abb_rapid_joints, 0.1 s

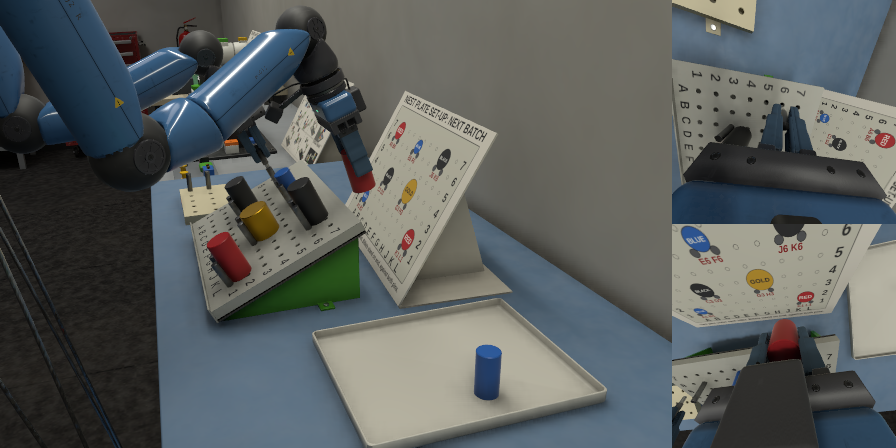R joints -10 14 104 -11 -99 27, 573 -168 204, 34 -13 -93, -34 -94 0, 39. L joints -18 6 107 -10 -88 -92, 546 108 175, 46 4 -89, 85 -31 43, 11. Torso joints 773. Base. Camera -27 -945 474, 54 76 -36, 81 -59 -4
T_ROB_R: MoveAbsJ [-10.4,14.4,103.7,-10.9,-99.3,26.9], vmax, fine, tool0;
T_ROB_R: g_MoveTo 39.5;
T_ROB_L: MoveAbsJ [-17.7,6.2,107.4,-10.3,-87.9,-91.9], vmax, fine, tool0;
T_ROB_L: g_MoveTo 10.9;
Set_torso [772.9];
Set_base [0.0,0.0,0.0];

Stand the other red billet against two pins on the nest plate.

T_ROB_R: MoveAbsJ [-10.4,14.4,103.8,-10.9,-99.4,26.8], vmax, fine, tool0;
T_ROB_R: g_MoveTo 29.5;
T_ROB_L: MoveAbsJ [-17.7,6.3,105.7,-10.3,-86.4,-91.7], vmax, fine, tool0;
T_ROB_L: g_MoveTo 0.0;
Set_base [0.0,-0.1,0.0];
